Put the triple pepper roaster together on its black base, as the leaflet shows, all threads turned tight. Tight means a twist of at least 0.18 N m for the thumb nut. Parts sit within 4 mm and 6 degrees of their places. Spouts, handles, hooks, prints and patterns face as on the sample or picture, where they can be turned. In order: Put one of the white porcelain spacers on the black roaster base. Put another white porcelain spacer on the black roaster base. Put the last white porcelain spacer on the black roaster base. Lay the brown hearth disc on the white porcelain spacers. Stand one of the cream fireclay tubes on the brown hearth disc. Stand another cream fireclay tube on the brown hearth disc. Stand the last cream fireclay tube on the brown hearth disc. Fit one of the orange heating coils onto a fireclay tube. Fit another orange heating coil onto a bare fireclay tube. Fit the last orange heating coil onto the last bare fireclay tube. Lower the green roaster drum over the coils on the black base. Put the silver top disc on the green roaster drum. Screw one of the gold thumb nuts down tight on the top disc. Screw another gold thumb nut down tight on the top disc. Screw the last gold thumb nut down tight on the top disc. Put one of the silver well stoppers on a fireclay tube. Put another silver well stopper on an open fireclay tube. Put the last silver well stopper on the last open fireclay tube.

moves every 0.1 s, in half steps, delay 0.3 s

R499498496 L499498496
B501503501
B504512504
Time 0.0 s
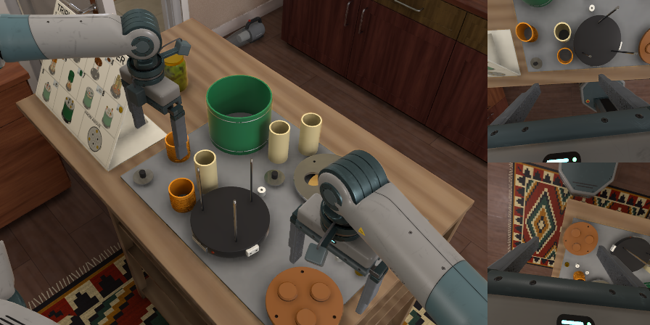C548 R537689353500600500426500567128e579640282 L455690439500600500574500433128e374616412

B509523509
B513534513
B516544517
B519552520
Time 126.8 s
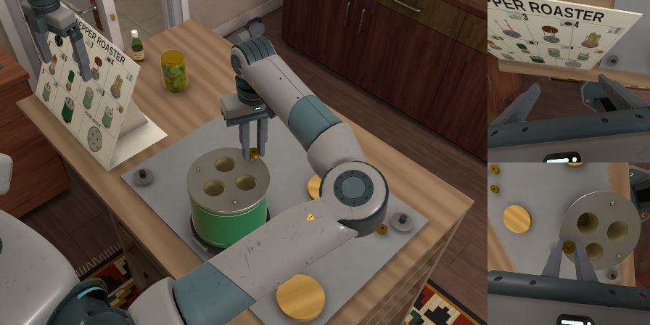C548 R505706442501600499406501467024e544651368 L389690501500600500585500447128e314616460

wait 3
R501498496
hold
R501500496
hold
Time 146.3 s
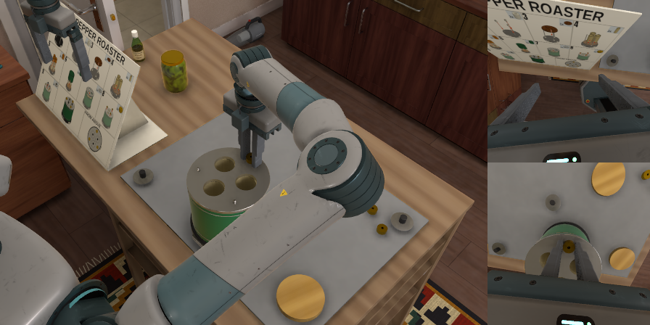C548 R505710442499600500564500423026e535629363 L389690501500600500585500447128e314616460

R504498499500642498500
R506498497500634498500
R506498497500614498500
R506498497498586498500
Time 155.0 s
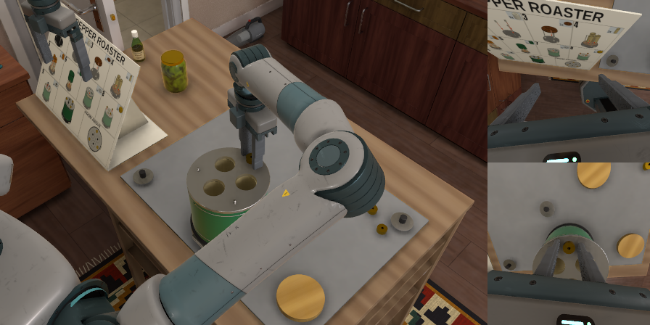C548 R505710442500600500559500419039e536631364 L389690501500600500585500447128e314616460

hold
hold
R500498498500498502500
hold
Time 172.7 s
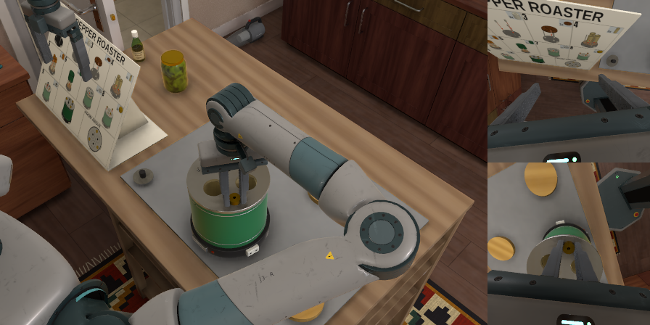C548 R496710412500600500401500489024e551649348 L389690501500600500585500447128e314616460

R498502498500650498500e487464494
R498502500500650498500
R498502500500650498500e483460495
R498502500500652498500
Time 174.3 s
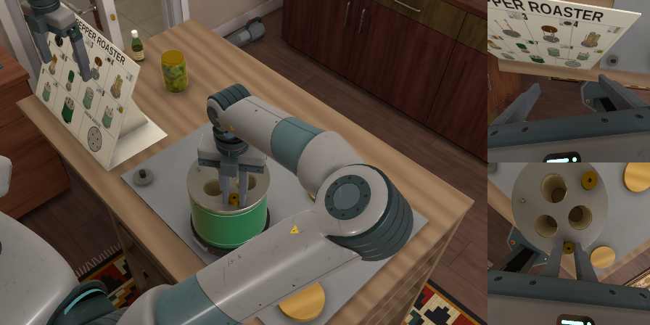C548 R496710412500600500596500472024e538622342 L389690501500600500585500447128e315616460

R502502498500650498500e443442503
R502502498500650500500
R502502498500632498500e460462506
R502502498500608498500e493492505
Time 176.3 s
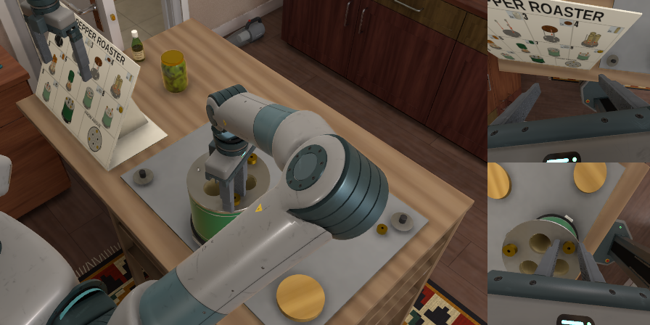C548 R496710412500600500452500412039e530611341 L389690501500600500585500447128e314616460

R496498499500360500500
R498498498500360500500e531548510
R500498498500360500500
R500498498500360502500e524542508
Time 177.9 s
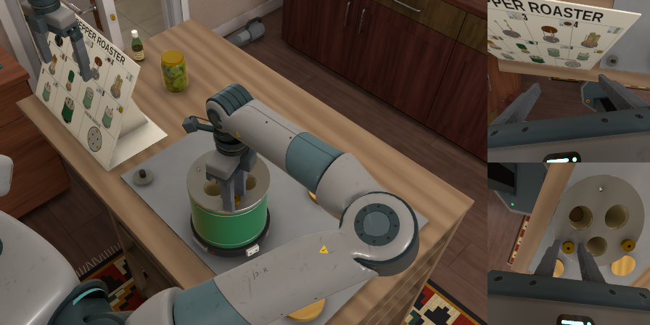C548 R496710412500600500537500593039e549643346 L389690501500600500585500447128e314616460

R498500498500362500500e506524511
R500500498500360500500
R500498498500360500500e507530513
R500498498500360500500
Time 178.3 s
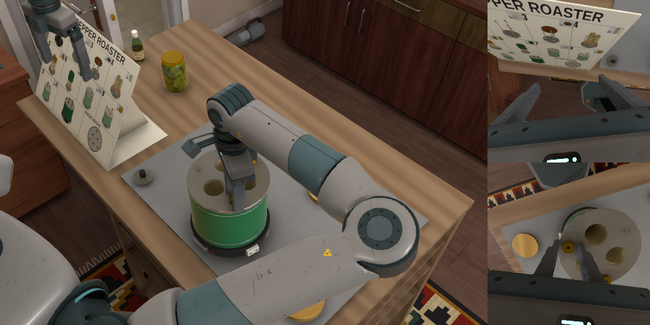C548 R496710412500600500468500595039e550647348 L389690501500600500585500447128e314616460

R500498498500372500500e504526511
R500498498500392500500
R499500496500426500500
R499498496500460500500
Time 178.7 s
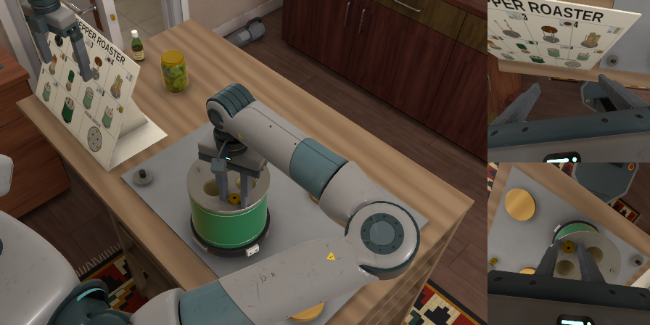C548 R496710412500600500408500540039e552652349 L389690501500600500585500447128e314616460

hold
R500498498
hold
hold
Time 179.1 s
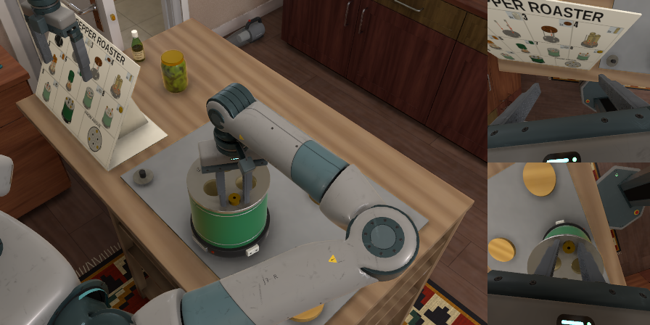C548 R496710412500600500402500480039e552655350 L389690501500600500585500447128e314617460

R500500498500500500481
hold
hold
hold
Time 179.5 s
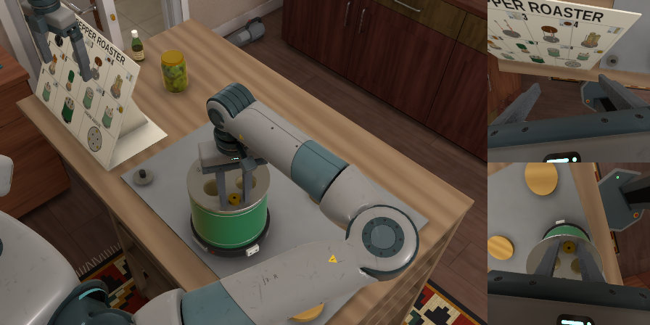C548 R496710412500600500402500478039e552656351 L389690501500600500585500447128e314617460

R500498498500508500500
R500498498500530500500
R500498498500558500500
R500498498500594500500e495478495
R500498498500622498500
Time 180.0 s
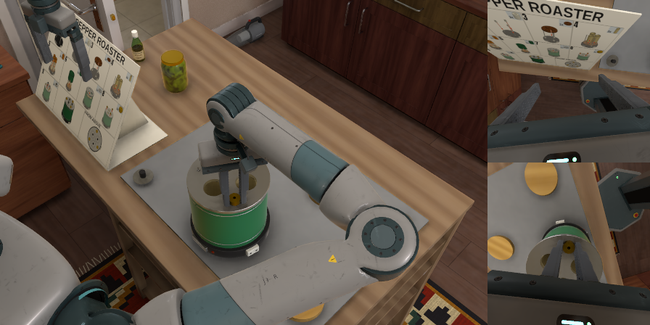C548 R496710412500600500402500478025e552656351 L389690501500600500585500447128e314617460

R500498498500636498500e492466491
R497498496500642498500
R497498496500644498500e490466492
R498498498500644498500
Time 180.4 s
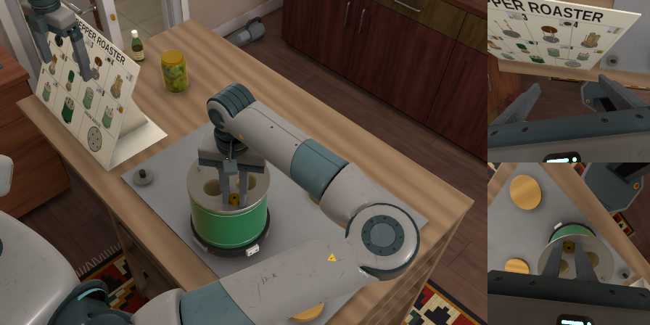C548 R496710412500600500404500527025e552653349 L389690501500600500585500447128e314616460

R498498498500644498500e489464494
R498498498500644498500
R498498498500644498500e487462494
R498498498500644500500
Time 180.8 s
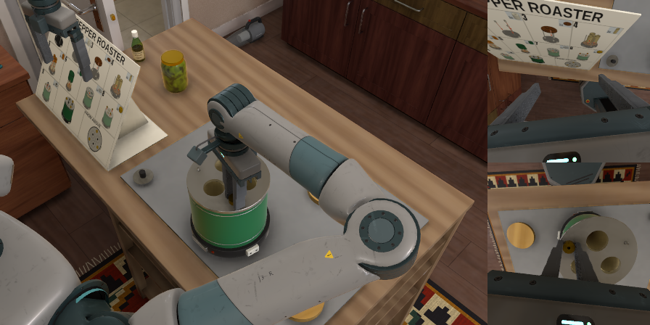C548 R496710412500600500457500590025e550647347 L389690501500600500585500447128e314616460

R498498498500644500500e483462495
R498498500500644500500
R498498500500646500500e481460496
R498498500500646500500
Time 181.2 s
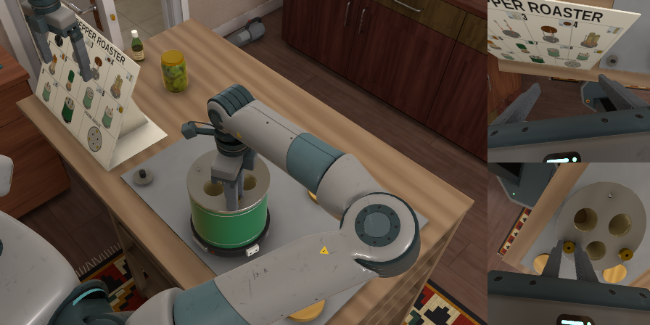C548 R496710412500600500540500592025e549641345 L389690501500600500585500447128e314616460

R498498500500644500500e477458498
R498498500500644500500
R498498500500644500500e475456497
R498498500500644500500
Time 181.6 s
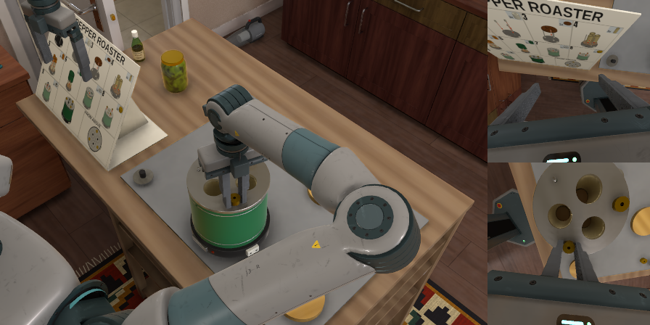C548 R496710412500600500596500529025e546635344 L389690501500600500585500447128e314616460

R500498502500644500500e471456497
R500498500500644500500
R500498500500646500500e467452496
R500498500500646500500
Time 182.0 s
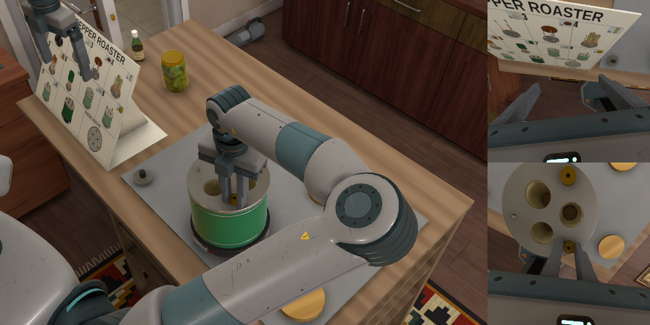C548 R496710412500600500584500446025e542627342 L389690501500600500585500447128e314616460

R500498500500644500500
R502498500500640500500e457448500
R502498500500620500500
R502498498500594498500
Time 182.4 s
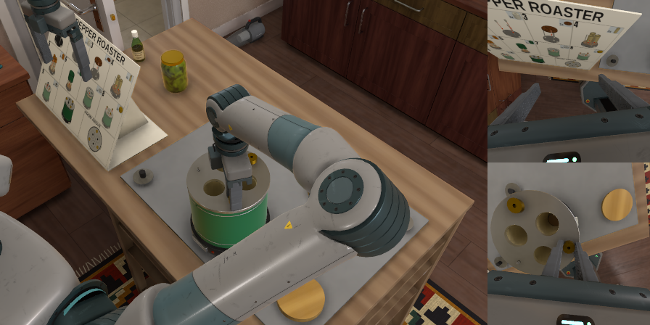C548 R495710412500600500514500401025e536619341 L389690501500600500585500447128e314616460

R502498498500558498500
hold
hold
hold
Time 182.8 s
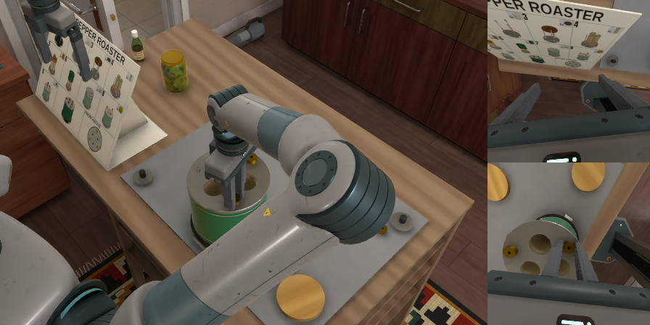C548 R495710412500600500444500417025e530611341 L389690501500600500585500447128e314616460

hold
R502498498500500498514
hold
hold
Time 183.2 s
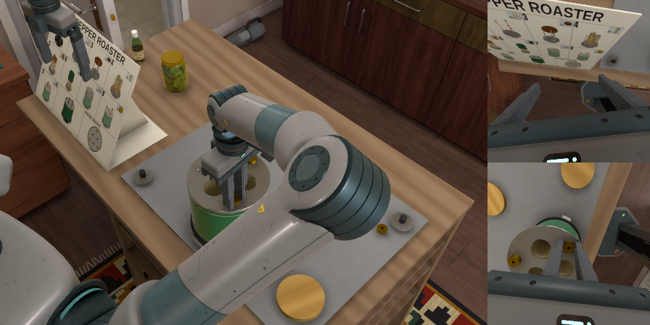C548 R495710412500600500434500425025e528610341 L389690501500600500585500447128e314616460

hold
R500500498500494500500
R500500498500472500500
R500500498500442500500
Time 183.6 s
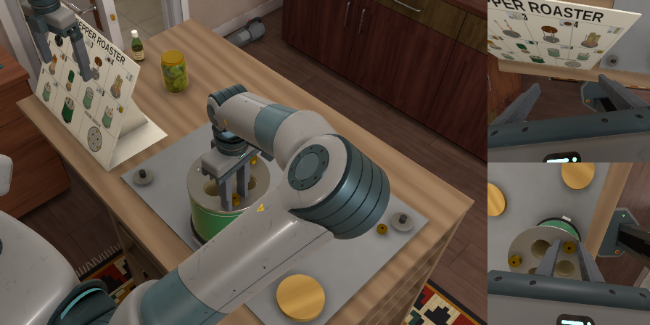C548 R496710412500600500434500425039e528610341 L389690501500600500585500447128e314616460

R499498496500408502500e552560504
R499498496500382502500
R502500498500368502500
R502500498502362500500
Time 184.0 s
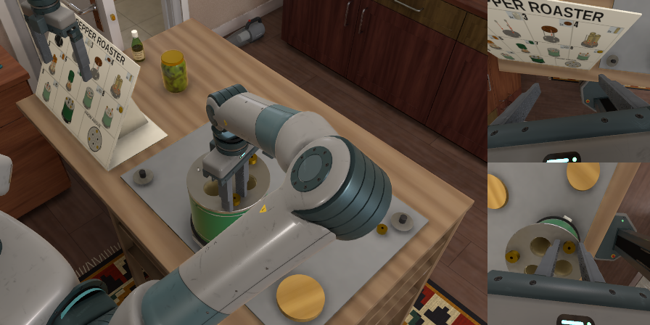C548 R496710413500600499446500416039e530611341 L389690501500600500585500447128e314616460

R500498498500360500500
R498498498500360500500e529548511
R498498498500360500500
R500498498500360500500
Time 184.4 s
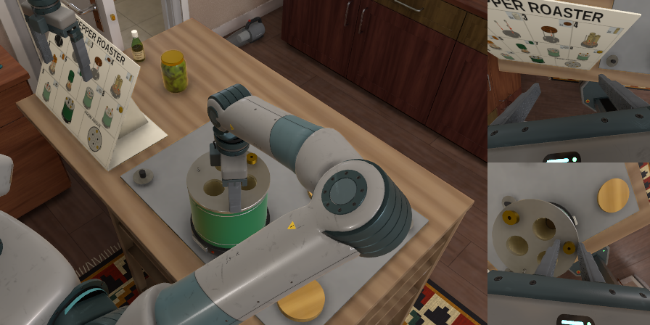C548 R496710412500600500516500401039e539622342 L389690501500600500585500447128e314616460

R499498496500360500500e522540510
R500500498500360500500
R500500498500360500500e516536511
R500500498500360500500
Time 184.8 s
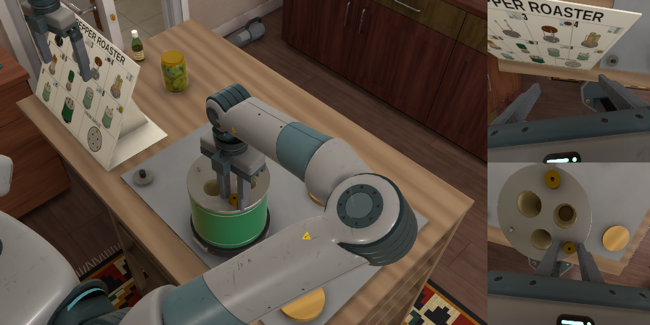C548 R496710412500600500584500446039e543631343 L389690501500600500585500447128e314616460

R500498498500360500500
R499498496498358500500e514536511
R499500496498358500500
R500500498498360500500
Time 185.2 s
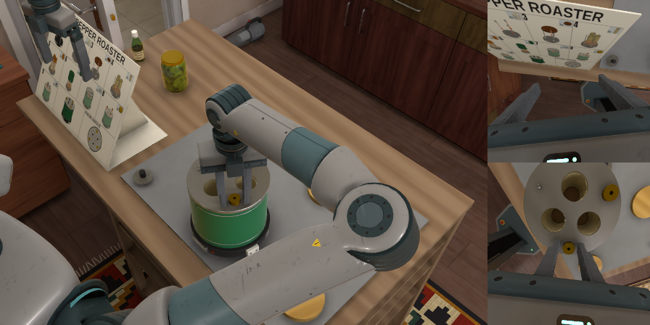C548 R496710412501600500599499516039e547637345 L389690501500600500585500447128e314616460

R500500498500360502500e511534512
R500498498500360502500e508526509
R500498498500364500500e505518507
R499498496500368500500
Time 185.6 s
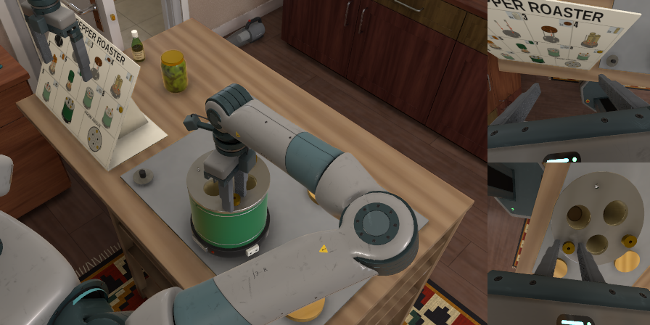C548 R496710412500600500544500590039e549643347 L389690501500600500585500447128e314616460

R498498498500368500500e506524511
R500500498500364500500
R500500498500362500500e507530513
R500500498500362500500
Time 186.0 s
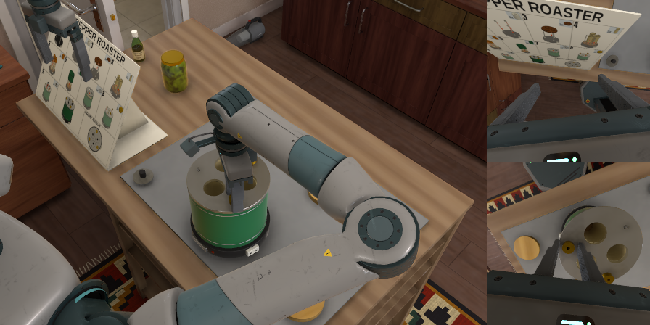C548 R496710412500600500474500597039e550647348 L389690501500600500585500447128e314616460

R500498498500378500500e504524511
R500498498500402500500
R499498496500438500500
R497498496500468500500
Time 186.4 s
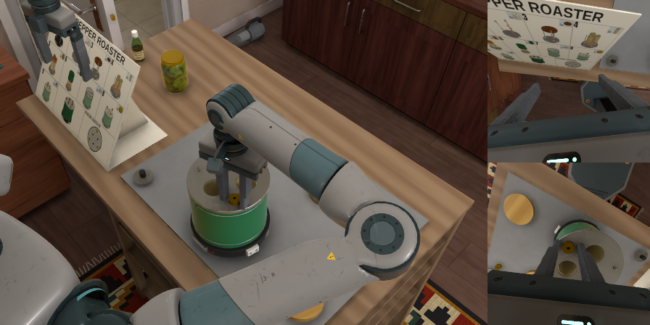C548 R496710412500600500412500548039e552652349 L389690501500600500585500447128e314616460

hold
R500500498
hold
hold
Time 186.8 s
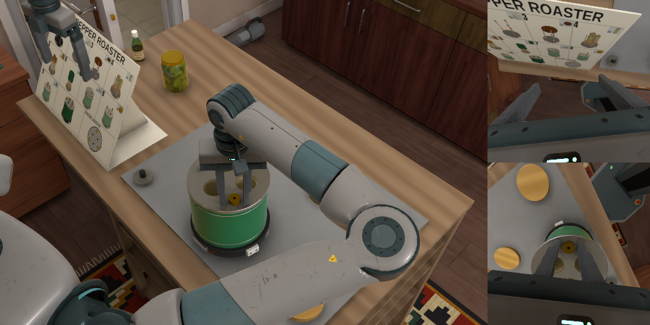C548 R496710412500600500400500496039e552655350 L389690501500600500585500447128e314616460

R500498498500500500482
hold
hold
hold
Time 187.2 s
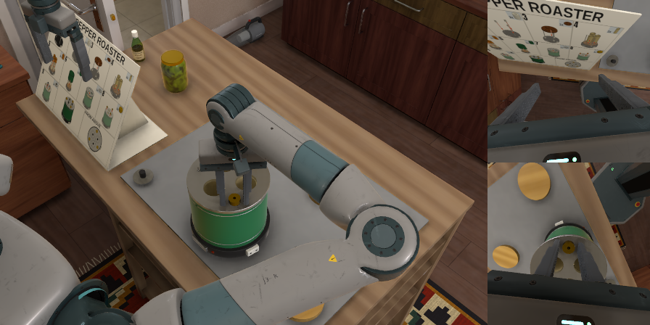C548 R496710412500600500400500493039e552655350 L389690501500600500585500447128e314616460

R500498498500512500500
R500498498500536500500
R500498498500568500500
R500498498500602500500e495476493
R500498498500624498500
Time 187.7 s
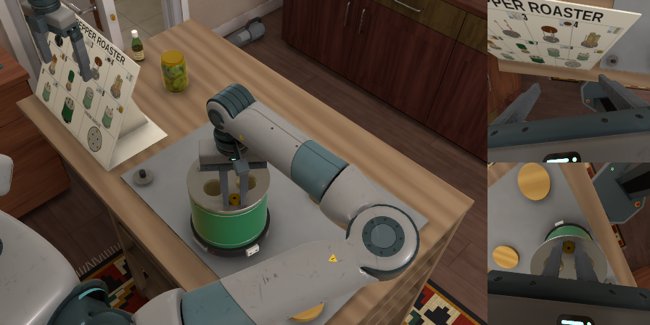C548 R496710412500600500400500495025e552655350 L389690501500600500585500447128e314616460

R500498498500636498500
R500498498500638498500e491468494
R500496498500640498500
R500496498500640498500e488464492
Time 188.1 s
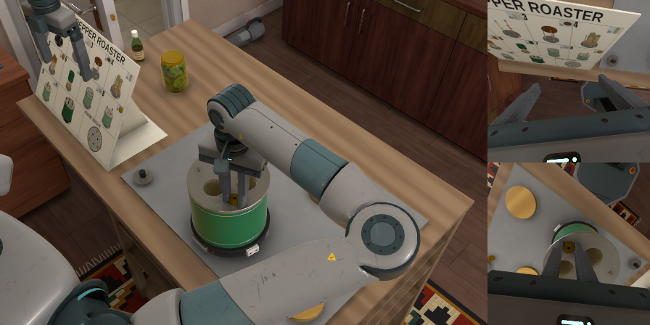C548 R496710412500600500411500545025e552652349 L389690501500600500585500447128e314616460

R500496498500640498500
R498496498500640498500e487464494
R498496498500640498500
R498496498500640498500e485462495
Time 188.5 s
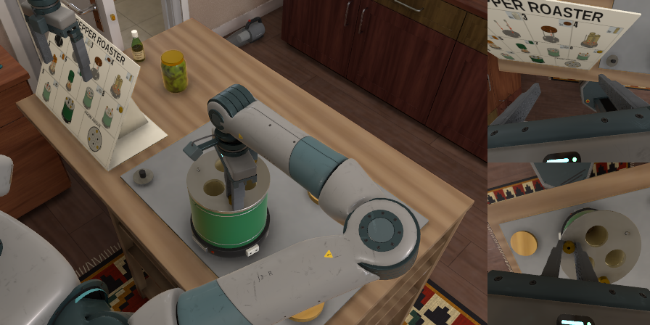C548 R496710412500600500473500596025e550647347 L389690501500600500585500447128e314616460

R498496500500640500500
R498496500500642500500e483462495
R498496500500642500500
R500496500500640500500e481460496
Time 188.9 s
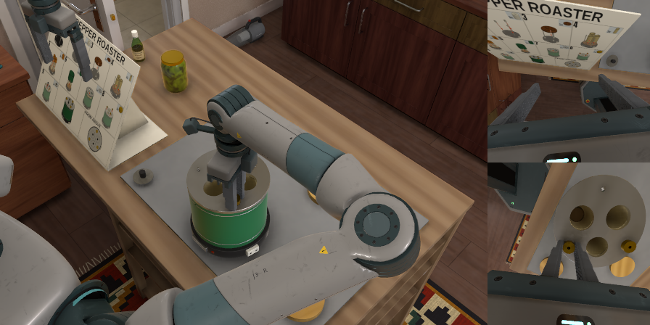C548 R496710412500600500553500585025e548641345 L389690501500600500585500447128e314616460

R500496500500640500500
R500498500500640500500e478458494
R500498502500640500500
R500498502500640500500
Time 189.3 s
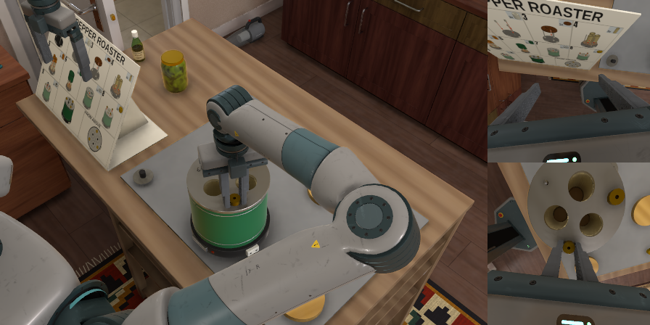C548 R496710412500600500599500517025e546635344 L389690501500600500585500447128e314616460

R502498502500642500500e473458497
R502498502500642500500
R502498500500640500500
R502498500502640500500e463450497
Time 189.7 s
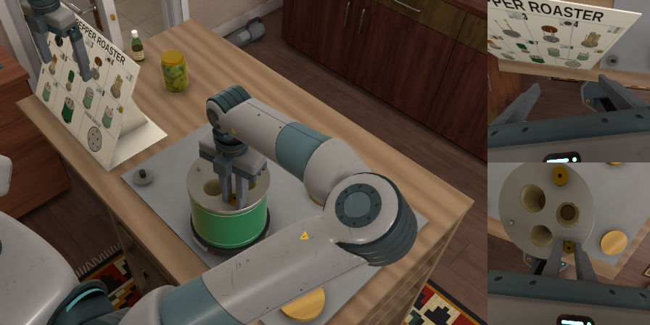C548 R495710412500600500579500438025e542628343 L389690501500600500585500447128e314616460

R502498500502640498500
R502498500500632498500
R502496500500612498500
R504496499500582498500
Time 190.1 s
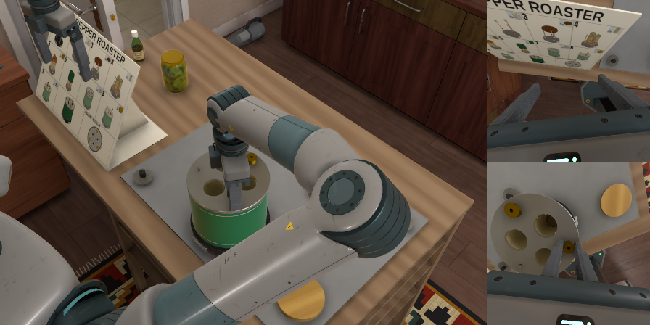C548 R495710412500600500517500401025e537620341 L389690501500600500585500447128e315616460

R504496497500546498500
hold
hold
hold
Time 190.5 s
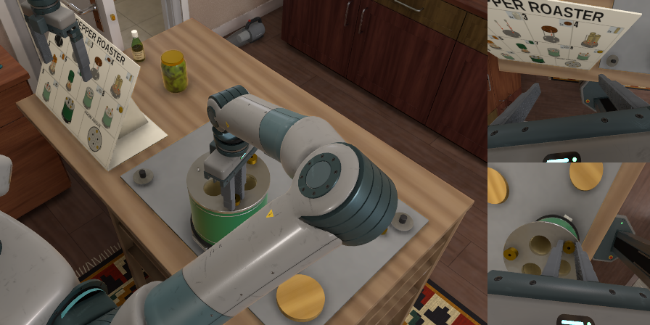C548 R495711412499600500445500416025e531612341 L389690501500600500585500447128e315616460

hold
R502496498500498498514
hold
hold
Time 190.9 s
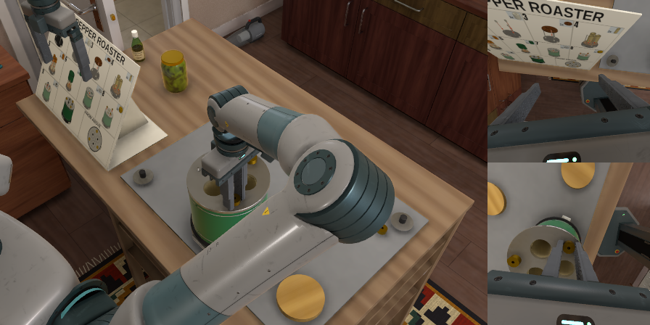C548 R495711412499600500434500425025e530612341 L389690501500600500585500447128e314616460

hold
R500500498500488500500
R500500498500464500500
R500500498500432500500
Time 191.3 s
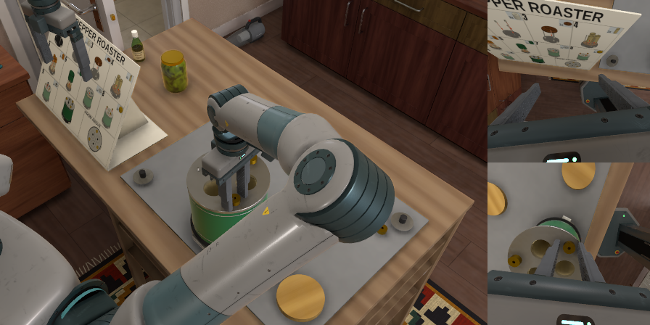C548 R496710412500600500435500424039e530611341 L389690501500600500585500447128e314616460

R500500498500400500500e531538504
R501500496500376500500
R499498496500364500500
R500498498500360500500e536550507
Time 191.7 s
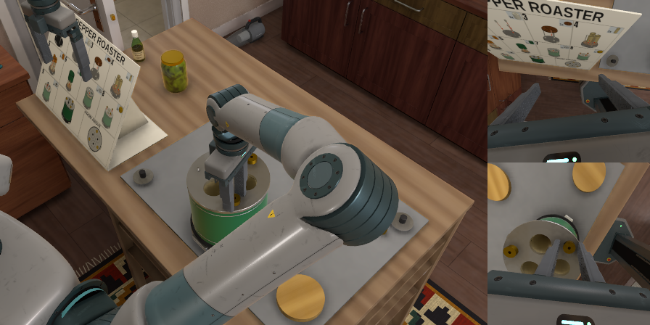C548 R496710412500600500456500410039e532613341 L389690501500600500585500447128e314616460

R500498498500360500500
R500500498500360500500
R500500498500360500500e529544511
R500500498500360500500
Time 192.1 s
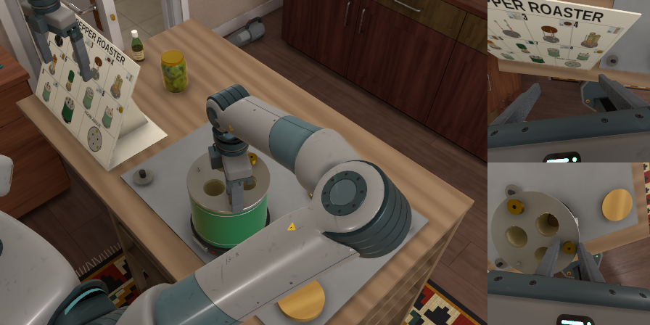C548 R496710412500600500534500406039e538622342 L389690501500600500585500447128e314617460

R499498496500360500500
R499498496500360500500e520542510
R500498498498360500500
R500498498498360500500e516536511
